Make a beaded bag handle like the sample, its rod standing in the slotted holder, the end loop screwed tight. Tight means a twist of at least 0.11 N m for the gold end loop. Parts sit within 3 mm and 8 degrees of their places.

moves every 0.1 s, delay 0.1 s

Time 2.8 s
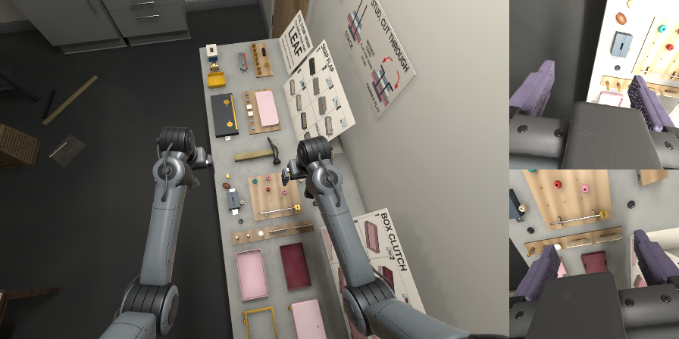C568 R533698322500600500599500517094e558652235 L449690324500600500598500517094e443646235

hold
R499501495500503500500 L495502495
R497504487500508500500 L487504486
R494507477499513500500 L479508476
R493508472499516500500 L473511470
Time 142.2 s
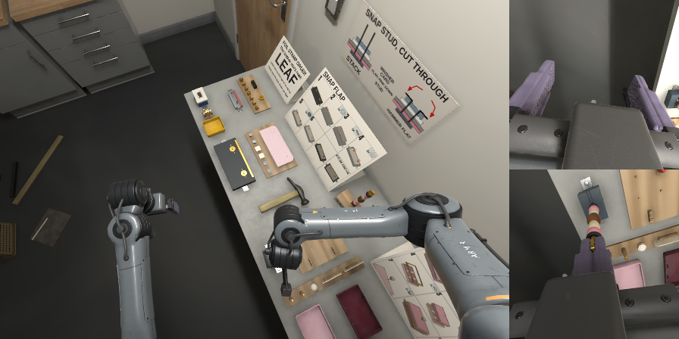C568 R515714262500600500596500526005e585629277 L421700294500600500598500517094e440653206

hold
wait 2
R500500500500508500500
R500500500500513500500
R500500500500510500506e500500501
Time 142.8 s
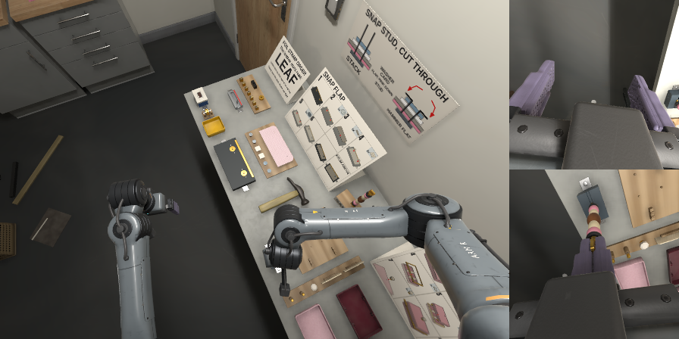C568 R515714262500600500599500516006e585629276 L421700294500600500598500517094e440653206

hold
R500500501500502500506
hold
hold
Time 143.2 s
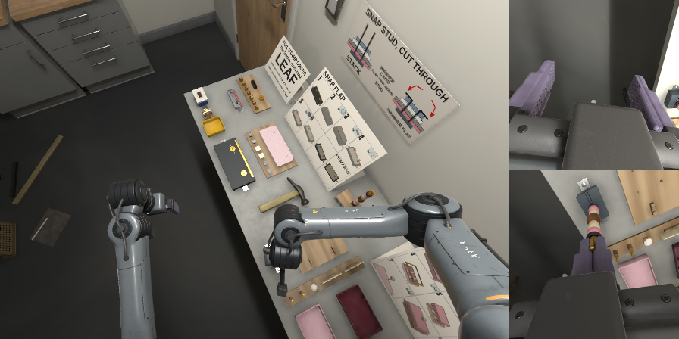C568 R515714262500600500599500514006e585629277 L421700294500600500598500517094e440653206

hold
R500500500500501500534
hold
hold
hold
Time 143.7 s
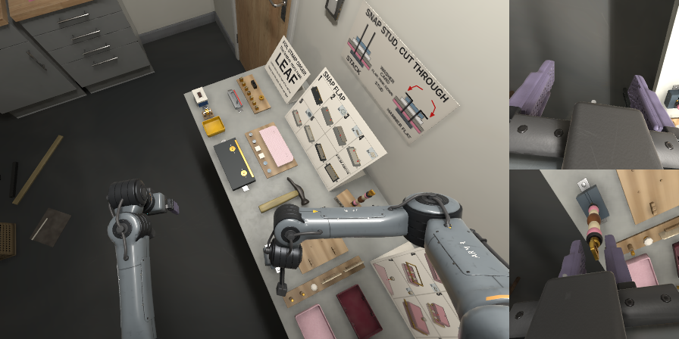C568 R515714262500600500599500513040e585629277 L421700294500600500598500517094e440653206

hold
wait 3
R500487500
R500477500
R500482501
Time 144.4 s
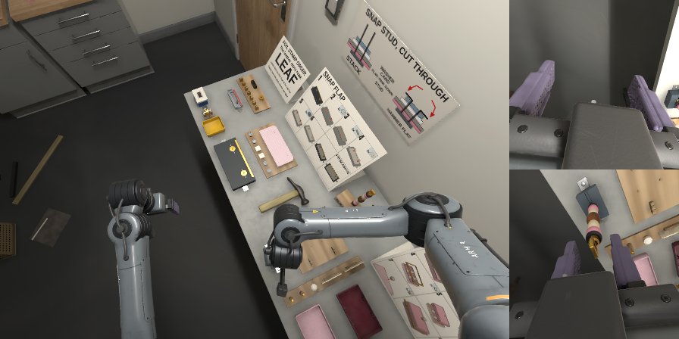C568 R515710262500600500599500513040e585628278 L421700294500600500598500517094e440653206

R500493501500499500500
hold
R500500500500500500500
hold
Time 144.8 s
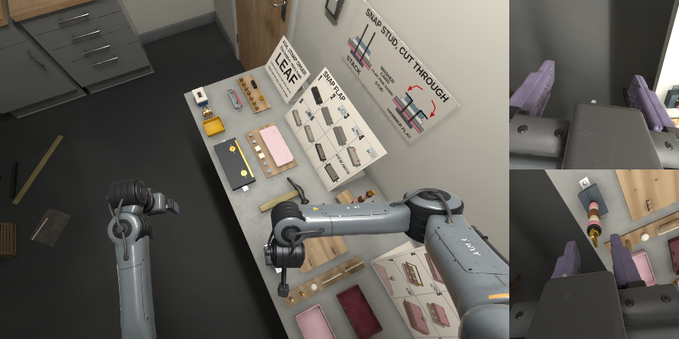C568 R515707262500600500599500514040e585627279 L421700294500600500598500517094e440653206

hold
R500504499500497500500
R500509499500494500500
R500512500500493500500e501497502
R500512500500493500497e500495505
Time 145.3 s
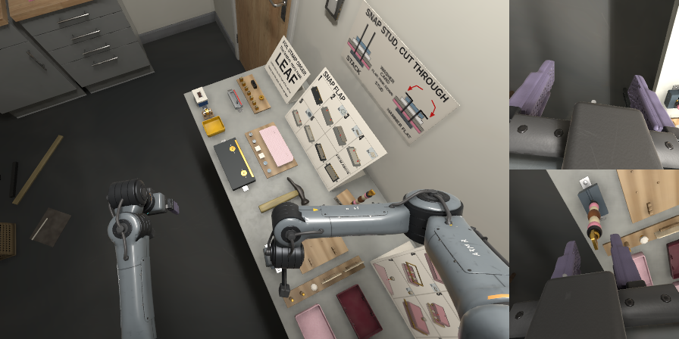C568 R515710262500600500598500521040e585627279 L421700294500600500598500517094e440653206

R500510500501493501500e500498502
R500508499501494501500
R500504500500497500497
hold
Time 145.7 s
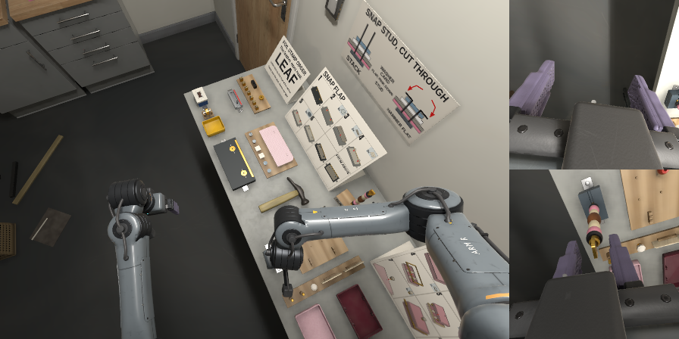C568 R515714262500600500596500529035e585627279 L421700294500600500598500517094e440653206

R499500501500500500497
R500500500
R500500500500500500497
hold
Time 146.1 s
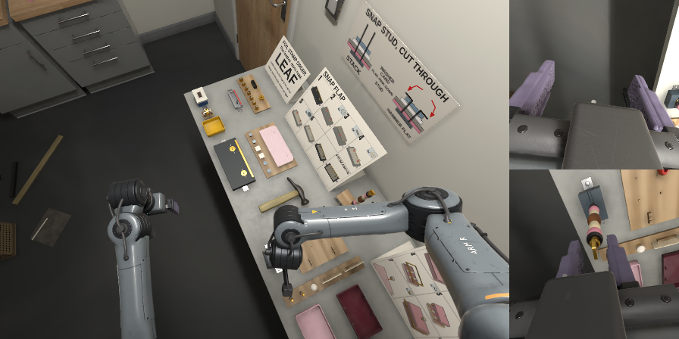C568 R515714262500600500596500529029e585627279 L421700294500600500598500517094e440653206

R500500500500500500497
hold
R500500500500500500497
hold
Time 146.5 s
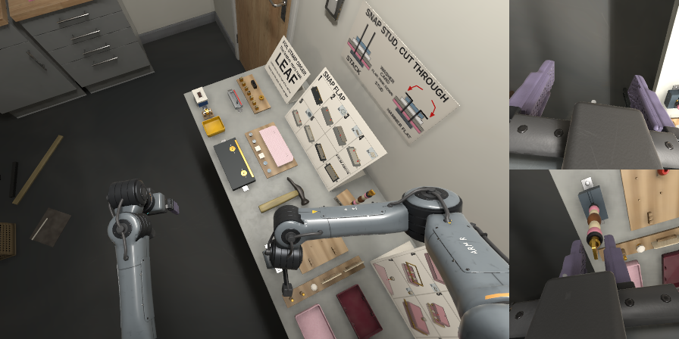C568 R515714262500600500596500529023e585627279 L421700294500600500598500517094e440653206

R500500500500501500497
hold
R500500500500499500497
R500500500500497500500
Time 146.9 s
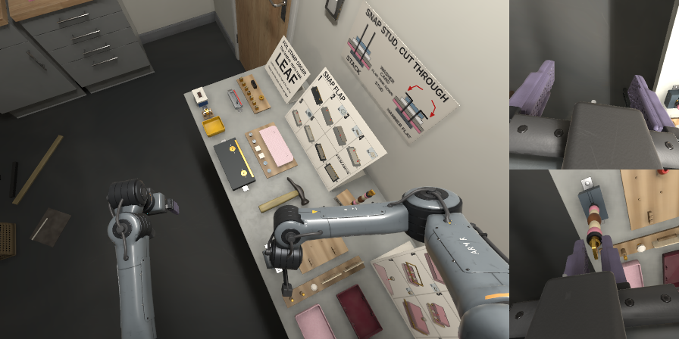C568 R515714262500600500595500530017e585627279 L421700294500600500598500517094e440653206

R500500500500495500523
R500500500500496500500
hold
hold
